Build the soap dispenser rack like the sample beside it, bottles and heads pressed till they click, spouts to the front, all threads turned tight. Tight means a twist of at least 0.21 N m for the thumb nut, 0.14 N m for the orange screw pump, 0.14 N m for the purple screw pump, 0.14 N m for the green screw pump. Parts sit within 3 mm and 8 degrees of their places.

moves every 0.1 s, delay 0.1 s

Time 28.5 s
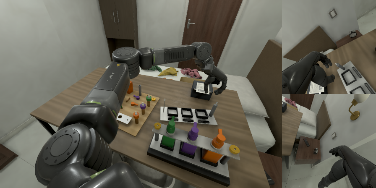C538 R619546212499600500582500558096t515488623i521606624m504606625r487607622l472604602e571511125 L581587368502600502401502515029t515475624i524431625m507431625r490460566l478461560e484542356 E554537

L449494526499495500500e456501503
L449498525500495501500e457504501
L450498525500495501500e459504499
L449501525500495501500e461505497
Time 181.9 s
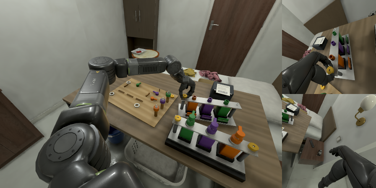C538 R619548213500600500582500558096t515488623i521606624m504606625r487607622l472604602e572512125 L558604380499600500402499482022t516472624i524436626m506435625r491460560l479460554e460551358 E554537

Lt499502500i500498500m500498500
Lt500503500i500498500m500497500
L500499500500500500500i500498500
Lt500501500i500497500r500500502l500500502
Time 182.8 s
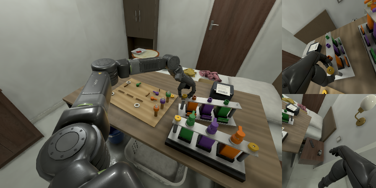C538 R619548213500600500582500558096t515488623i521606624m504606625r487607622l472604602e572512125 L558604380500600500400500496030t515476624i524430626m506431625r491460563l478460557e461552358 E554537

L501499499500459500500r500500502l501500501
L501499499500458500500
L501499500500454500500
L501499500501450500500l500500501
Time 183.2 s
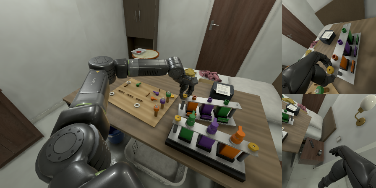C538 R619548213500600500582500558096t515488623i521606624m504606625r487607622l472604602e572512125 L558603380500600499418499442030t515476624i524431625m506431625r491460565l479461559e460550358 E554537

L501499500501447500500
L500499500500446500500
L500499500500445501500
L500500500500445501500t500497500i500501500m500502500e550500494
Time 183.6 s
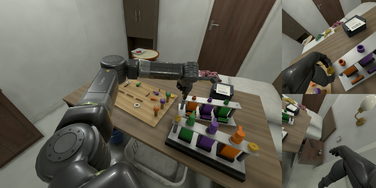C538 R619548213500600500582500558096t515488623i521606624m504606625r487607622l472604602e572512125 L558603380501600500477500403030t515476624i524431625m506431625r491460566l479461560e473550358 E554537

L500500500500445501500t500495500i500504500m500505500
L500500500500450501500t500495500m500505500e547497488
L500499499499484501500t500500499i500504500m500505500
L499499500499524500500t500501500i500504501m500505500e482488504
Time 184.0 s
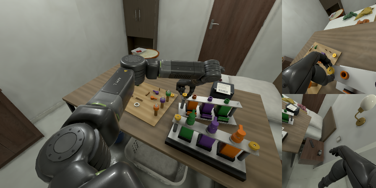C538 R619547212500600500582500558096t515488623i521606624m504606625r487607622l472604602e571511125 L558602380500600500550500413024t515473625i524434625m506435625r491460566l479461560e492549354 E554537

L498500500499549500500t500498500i499500500m500502499
L498499499500555499500t501492498i499501499m500502498r499500499l500500499
L499500499500554500500t501490498i499501499m500503498r500500497l500500497
L500499500500553500500t500491498i500503499r500500497
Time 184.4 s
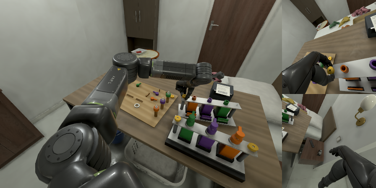C538 R619549213500600500582500558096t515488623i521606624m504606625r487607622l472604602e572512125 L559604380500600500501500400022t515473625i523435625m506436625r490460565l479461560e480547357 E554537

L501499500500553499500t499493499i500504499r500500497l501500497
L500499500499553499500t499496499i500503499m500502500r500500497l501499498
L500499499500549499500t500495499l500499498
L500499499500545499500r500499498l500499498
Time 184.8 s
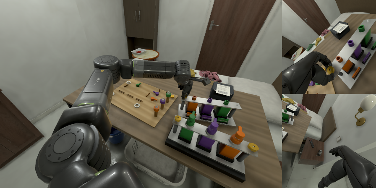C538 R619549213500600500582500558096t515488623i521606624m504606625r487607622l472604602e572512125 L558604380499600500433499426021t515471624i524434625m506436625r490460561l479460556e463550358 E554537

L501499499500542500500
L501499499500542500500m500503499r499499499
L500499499500541500500t500494499r499499499
L500499499500524499500t500497499i500502499m500501499
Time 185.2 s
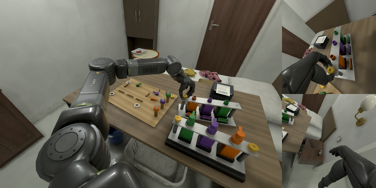C538 R619549213500600500582500558096t515488623i521606624m504606625r487607622l472604602e572512125 L558604380499600500402499478021t515471624i524434625m506436625r490459559l479459554e460552357 E554537

L500499498500494500500t500501500i500500501m500499500r501500500e498495500
L500499498500470500500i500499500
L500499498500460500500t500501500i500498500m500498500
L500499499500458500500t501502500i500497500m500498500
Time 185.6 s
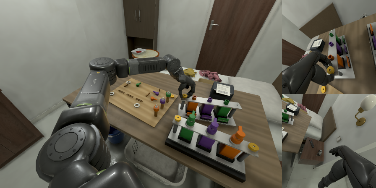C538 R619548213500600500582500558096t515488623i521606624m504606625r487607622l472604602e572512125 L558603380499600500402499480023t514473624i524434625m506435626r491459559l479459554e459551357 E554537

L500500500500457500500t501503500i500496500m500498500
L500499501500453500500i500499500
L501499500501450500500t500501500
L501499500501447500500m500498500r499500502l500500502
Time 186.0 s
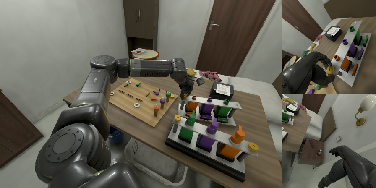C538 R619548213500600500582500558096t515488623i521606624m504606625r487607622l472604602e572512125 L558604380500600499432499427029t515475624i524431625m506432626r491459559l479459554e463549358 E554537

L501500500500446500500r499500504
L500499500500445500500e549497496
L500499500500445501500t500496500i500502500m500505499r500501505l500502504
L500499500500445501500t500495500i500504500m500506499
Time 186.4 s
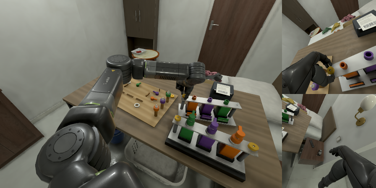C538 R619548213500600500582500558096t515488623i521606624m504606625r487607622l472604602e571512125 L558603380501600500500500400030t515475624i524431625m506430626r490459563l479459556e478549357 E554537

L500500499499455501500t500499500i500504500m500506500e543497489
L499500499499492501500t500501500i500504500m500505500
L499499500500530500500t500499500i500499500m500501500e475490506
L498500499500550500500t500494499i500501500m500502499r500499499
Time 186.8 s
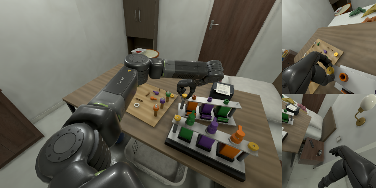C538 R619548213499600500582500558096t515488623i521606624m504606625r487607622l472604602e571512125 L558603380500600500550500413024t515474625i524435625m506435626r490460566l478461559e492547354 E554537

L498499499500555500500t501491498i499502499m500503498r500500497l501500497
L499499500500555500500t500492498
L500499500499554499500t500493498i499504499m500504499r500500497
L500499500499553499500i500505499m500503499r500500497l501499497
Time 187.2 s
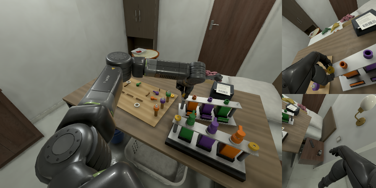C538 R619548212500600500582500558096t515488623i521606624m504606625r487607622l472604602e572512125 L558603380499600500479500402021t516471624i523434625m506436625r490460564l479461557e474547358 E554537

L500499499500552499500r500500497
L500499499500549499500r500500497e476500498
L500499499500544500500l500499498
L500499499500542500500
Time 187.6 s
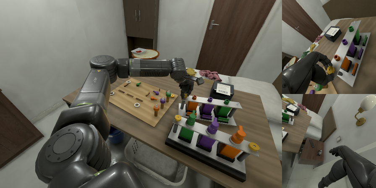C538 R619548213500600500582500558096t515488623i521606624m504606625r487607622l472604602e572512125 L558604380500600500419500441020t515471624i524435625m506436625r490460560l479460554e460549357 E554537

L500499499500541500500r500499498
L500498499500540499500t500495499r500499499l500499499
L500499499500518499500t500498500i500502500m500501500
L500499498500488500500t500501500i500499500m500499500r500501501l500500501
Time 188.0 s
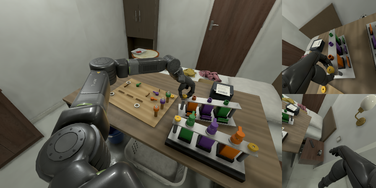C538 R619549213499600500582500558096t515488623i521606624m504606625r487607622l472604602e572512125 L558604380500600500400500494021t515471624i524435625m506436625r491459558l479459553e461552358 E554537

L500498498500467501500l500501501
L500499499500460500500t501501500i500498500m500498500
L500499500500458500500t501502500i500497500m500498500e501499500
L500500500500456500500
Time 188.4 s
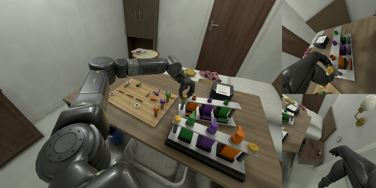C538 R619549213500600500582500558096t515488623i521606624m504606625r487607622l472604602e572512125 L559604380499600500407499463024t515473624i524433625m506434626r491460559l478460553e459550358 E554537

L500500500500453500500m500499499
L501499500501449500500
L501499500501446500500t500501500m500498500r500500503l501501502e540496501
L501499500500445500500l500501504
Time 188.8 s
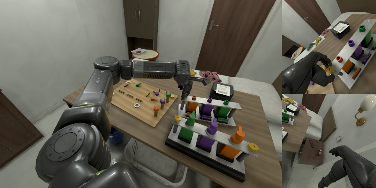C538 R619549213500600500582500558096t515488623i521606624m504606625r487607622l472604602e572512125 L558604380500600499449499414028t515474624i524431625m506432625r491460559l478460553e466550358 E554537

L500499500500445501500t500501500r500500503
L500497500500445501500t500496500i500505500m500504500r499499505l500500504
L500500499500445501500m500505500e551500488
L500500499500461501500t500501500i500506500m500505500e537492489
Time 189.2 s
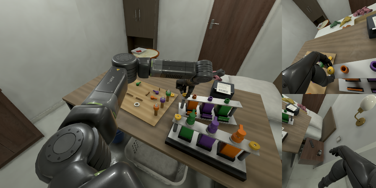C538 R619547212500600500582500558096t515488623i521606624m504606625r487607622l472604602e571511125 L558602380501600500523500403028t515475624i524432625m506431625r490460564l478461558e484548356 E554537

L500499499500501501500t500501500i500506500m500505500
L498501500499536500500t500497499i499502499m500502499
L498500499499552500500t501492499i499502499m500503499r500500498l500500498
L498499499500555500500t501492499i499502499r500500497
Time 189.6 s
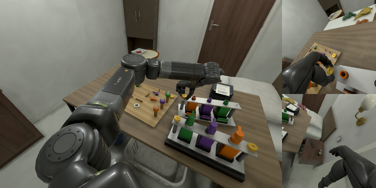C538 R619549213499600500582501558096t515488623i521606624m504606625r487607622l472604602e571512125 L558604381500600500532500405023t515474624i524437626m506436626r490460566l479461559e487548356 E554537

L499498499500555500500t499493499i499504499m500502499l501500497
L499499500500554499500m500503499r500500497
L499499500499553499500r500500497l501499498e458502500
L499499500499552499500l500500498
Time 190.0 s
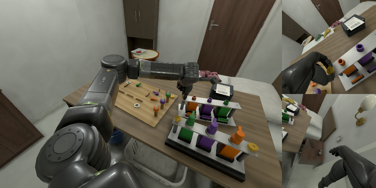C538 R619549213499600500582500558096t515488623i521606624m504606625r487607622l472604602e572512125 L559604380499600500458500409021t516472624i523436626m506436625r490460563l479461556e469549358 E554537

L499499500500548499500r500500497l500500498
L499498500500544499500l500500498
L500499500500542500500t499498499i500502499m500502499r500500499l500499500
L500499500500541500500t500501500i500499500m500500499r500500502l500500501
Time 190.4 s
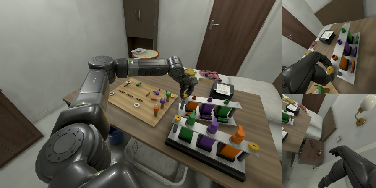C538 R619548212500600500582500558096t515488623i521606624m504606625r487607622l472604602e571512125 L558603380499600500410499456021t516471624i523436626m506435626r490460560l479460554e459550357 E554537

L500498500499539499500m500499500r500500502
L500498500499527499500t500501500i500498500m500498500
Lt500502500i500498500m500498500
Lt500504500i500497500m500497500
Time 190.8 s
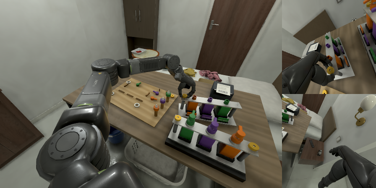C538 R619548212500600500582500558096t515488623i521606624m504606625r487607622l472604602e571512125 L558603380500600500400500505024t516473624i524434626m506434625r490460561l478460555e462553358 E554537

Lt500502500i500497500m500497500r500500501l501500501
Lr500500502l500500502
L500499500500493500500
L500500500500478500500r500500502l500500502
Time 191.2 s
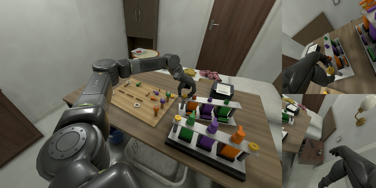C538 R619548213500600500582500558096t515488623i521606624m504606625r487607622l472604602e572512125 L558603380500600500400500507030t515476624i524430626m506431625r490460562l478460556e462553358 E554537

L499500500500466500500r500500502
L499499499500460500500r500500502l500500502
L500498499500458500500i500501500r500500502
L501499500500457500500l501500501
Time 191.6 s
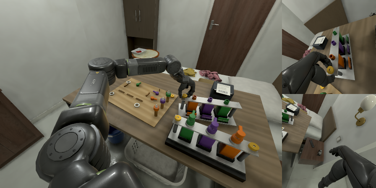C538 R619548213500600500582500558096t515488623i521606624m504606625r487607622l472604602e572512125 L558603380499600500406499467031t515476624i524430626m506430625r490460565l478460558e459551357 E554537

L501499500500454500500
L501499500501450500500l501501501
L501499500501447500500
L501500500500445500500e545497499
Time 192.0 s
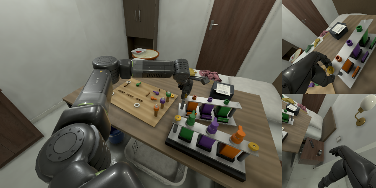C538 R619548213500600500582500558096t515488623i521606624m504606625r487607622l472604602e572512125 L558603380500600500444499417030t515476624i524431626m506430625r490460566l479460559e465550358 E554537

L501500500500445500500
L500499500500446501500t500497500i500503500m500503500
L500499499500445501500t500495500i500506500m500505500e551502490
L500500499499452501500m500505500e543498489
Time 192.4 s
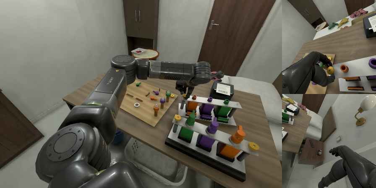C538 R619548212500600500582500558096t515488623i521606624m504606625r487607622l472604602e571512125 L558603380501600500518500402029t515475624i524432626m506431625r490460566l479461560e483550357 E554537

L500500499500488501500t499500500i500506500m500505500e512491496
L499499500500528501500t500499499i500502499m500501499
L498499499499550500500t501494499i499503499m500503499r500499498l500500498
L497500499499554500500t500494499r500500497l500500497
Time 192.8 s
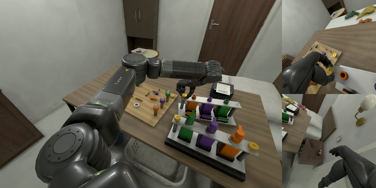C538 R619548212499600500582500558096t515488623i521606624m504606625r487607622l472604602e571511125 L558603380500600500537501407022t515473624i524437626m506435626r490460566l479461560e488547355 E554537

L498500500500555500500t499494499i499503499r500500497
L499500500500555500500t498494499i500505499r500500497l501500497
L499500500499554500500r500500497e456501500
L499500500499553499500t498494498m500503499r500500497l501499498
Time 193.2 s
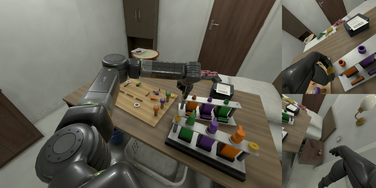C538 R619548212500600500582500558096t515488623i521606624m504606625r487607622l472604602e571512125 L558603380499600500463500407021t516472624i524436625m506435625r490460563l479461557e470549358 E554537

L499500500500548499500r500500497l500499498
L499500500500545499500r500499498
L499500501500542499500
L499500501499541499500r499499499l500499499
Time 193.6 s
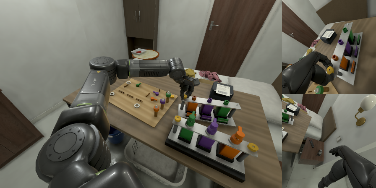C538 R619549213500600500582500558096t515488623i521606624m504606625r487607622l472604602e572512125 L559604380499600500412499452020t515471624i524437626m506435625r490460559l479460554e460551358 E554537

L499499501499541500500i499503499
L499499501500521500500t500497499i499502499m500501499r500500499
L500500501500490499500t500501500i500501500m500499500r501500500l500501501
L499499501500468500500i500499500
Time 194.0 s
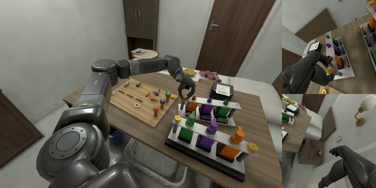C538 R619549213500600500582500558096t515488623i521606624m504606625r487607622l472604602e572512125 L558604380499600500400499499021t515472624i524437625m506435625r490459558l478459553e461553358 E554537

L499499500500460500500t500502500i500498500m500498500r500500501e496491500
L500499500500458500500t500502500i500498500m500498500
L500500500500456500500t500503500i500498500m500498500
L500499500500453500500t500501500i500499500m500498500
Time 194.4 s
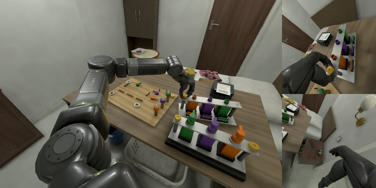C538 R619547212500600500582500558096t515488623i521606624m504606625r487607622l472604602e571511125 L558603380499600500413499451026t515474624i524433626m507432625r491459559l478460554e459549358 E554537

L501499500500449500500
L501499500500446500500
L501499500500446500500
L501500500501446500500i499498499r500500502l501500502e550497495
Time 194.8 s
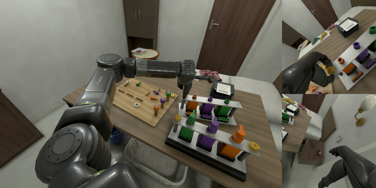C538 R619547212500600500582500558096t515488623i521606624m504606625r487607622l472604602e571511125 L558603380500600499465499406029t515475624i525432626m507430625r490459559l478460554e470548358 E554537

L501500500500445501500t500497501i499506500m500504500r500501507l501501506
L500500499500445501500m500505500
L500501498499458501500t500499500m500505500e539499490
L500500499500496500500t500501500m500505500e506490498
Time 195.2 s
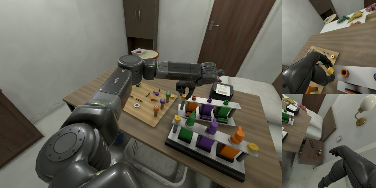C538 R619549213499600500582500558096t515488623i521606624m504606625r487607622l472604602e572512125 L558604381500600500540500408024t515474625i524436626m507433625r491460565l479461559e489550355 E554537

L499499500500533500500i500502499m500505500e472490507
L498499499499552500500t500496499i500505498m500502499
L498500499499555500500t501492498i499506498m500502498r500500498l500500498
L500499499500554499500r500500497l500500497
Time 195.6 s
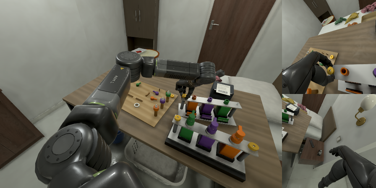C538 R619548212499600500582501558096t515488623i521606624m504606625r487607622l472604602e571512125 L558603380499600500515500401023t515474625i524437626m506437626r491460566l479461560e483546356 E554537

L501499499500554499500t500493499i499507499m500502499
L500499499500554500500t500493499m500503499r500500497l501500497
L500499499500552500500i499507498r500500497
L499499499499547499500l501499498e477503498
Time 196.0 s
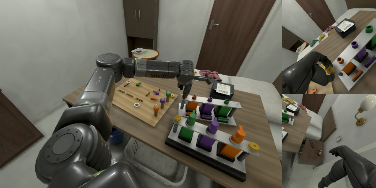C538 R619548212500600500582500558096t515488623i521606624m504606625r487607622l472604602e571511125 L558603380499600500442500418021t515472624i524437626m507436625r491460563l479461557e465548358 E554537

L499499499499544499500r499500497l500499498
L500499499499542499500r499499498
L500499499499541499500
L500498499499538500500t500495499i499506499r500499499l500499499
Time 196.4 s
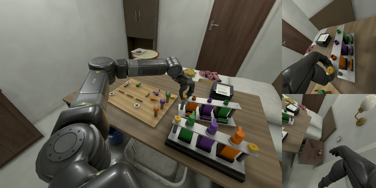C538 R619549213499600500582501558096t515488623i521606624m504606625r487607622l472604602e572512125 L558604380499600500405500469021t515472624i524437626m507436625r490460559l479460554e459551357 E554537

L499499499500515500500t500498500i500502500m500501500l500500499
L499499499500484500500t500501500i500499500m500499500r500501500l500500501
L499499499500465500500r500501501
L499499500500460500500t500502500i500498500m500499500
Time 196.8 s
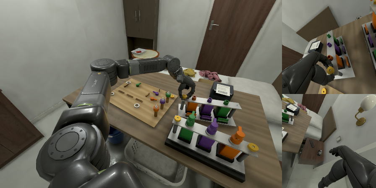C538 R619549213499600500582500558096t515488623i521606624m504606625r487607622l472604602e571512125 L558604380499600500401499489022t515473625i525436626m507435626r490460559l478460553e460552357 E554537

L499499501500458499500t500503500i500497500m500499500l501500500
L500499501500455500500t500504500i500496500m500497500
L501499500500452500500t500502500i499497499m500497499
L501499500500449500500
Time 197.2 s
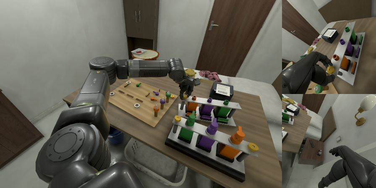C538 R619549213500600500582500558096t515488623i521606624m504606625r487607622l472604602e572512125 L558604380500600500424499435028t515475625i525432626m507432626r490460560l479460554e461550358 E554537

L501499500500447500500r500500502l500500502
L501499500500445500500e548496498
L501499500500445501500m500501501r500500502
L500499500500445501500t500494500i500505500m500504501r500500505l500501504
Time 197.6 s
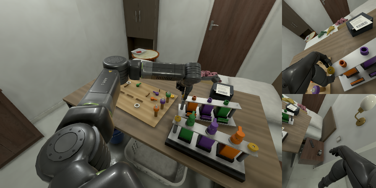C538 R619549213500600500582500558096t515488623i521606624m504606625r487607622l472604602e572512125 L558604380501600499487499401031t515476625i524430625m507430625r490460561l479460556e475550358 E554537

L500500499500446501500m500505500
L500500498500464501500t500494500i500505500m500506500e533496491
L500500499500504501500t501500500i500505500m500506500r500499501e498489500
L499499500499538500500t501498500i500501500m500501500e467490508
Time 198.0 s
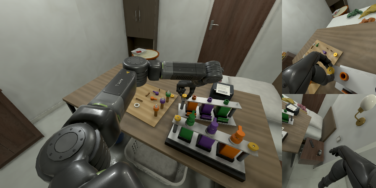C538 R619548213500600500582500558096t515488623i521606624m504606625r487607622l472604602e571512125 L558603380500600500552500415023t514472625i524435626m507435626r490460566l478461559e493549354 E554537

L498500500499553500500t501493498i499503499m500502498r500499499l501500499
L499499499500555500500t500489497r500500497l501500497
L499500499500555500500t500491498i499504499m500502499
L500499500500554500500i499506499m500504499r500500497l500500497
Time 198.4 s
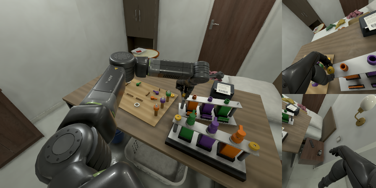C538 R619547212500600500582500558096t515488623i521606624m504606625r487607622l472604602e571511125 L558603380500600500492500400021t515471625i524435626m507436625r490459565l479461558e477547357 E554537

L500499500499553500500r500500497l500500498
L500499500499550499500l500500498e469501498
L500499500499547499500t499492498r500500497l500499498
L500499499499544499500t499493498
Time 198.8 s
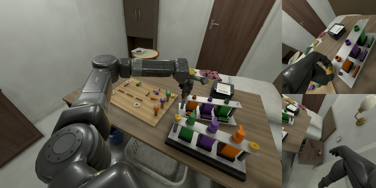C538 R619548212499600500582500558096t515488623i521606624m504606625r487607622l472604602e571512125 L558603380499600500427499432021t515471625i524435626m507436625r491460561l479461555e462549358 E554537

L500500499499541499500t500497499i500503499m500502499r500500499
L500499500499540499500t501500500i500499500m500500499r500500502l500501501
L500499500500538500500t501501500m500499500r500500502
L500499499500525499500t500502500i500498500m500498500
